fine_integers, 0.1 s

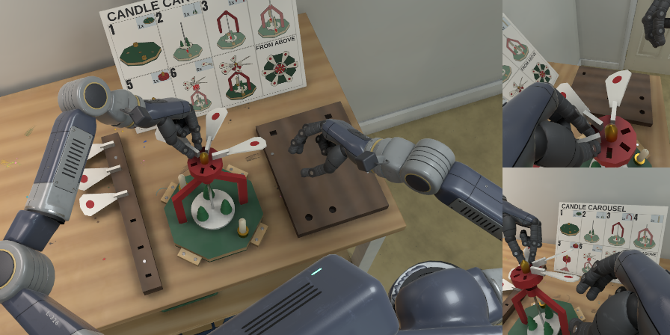R 430 -163 266, 10 67 -74, 99 0 14, 29, tips 15 25 124, 24 69 125, 6 69 125, -10 40 66, -21 39 59. L 538 14 228, -49 -23 -84, -50 86 5, 0, tips 16 -37 125, 16 -56 127, 7 -44 68, -10 -42 60, -22 -41 54. Base. Camera -37 88 1307, 42 -14 -90, -32 -95 -1
42991,-16257,26579,-17887,-18797,-8302,2945,1511,2457,12425,2406,6901,12549,611,6903,12490,-961,4019,6583,-2092,3854,5906,53775,1386,22786,6916,-24797,1322,0,1565,-3670,12531,1592,-5595,12652,651,-4394,6767,-965,-4158,5976,-2178,-4053,5433,0,0,0

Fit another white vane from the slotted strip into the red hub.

43017,-16269,26565,-17888,-18794,-8294,2972,1531,2470,12428,2399,6871,12541,609,6908,12487,-966,4009,6584,-2077,3844,5823,53795,1374,22755,6941,-24795,1310,351,1567,-3219,12480,1542,-5948,12604,653,-4405,6720,-967,-4156,5911,-2126,-4068,5373,5,4,1
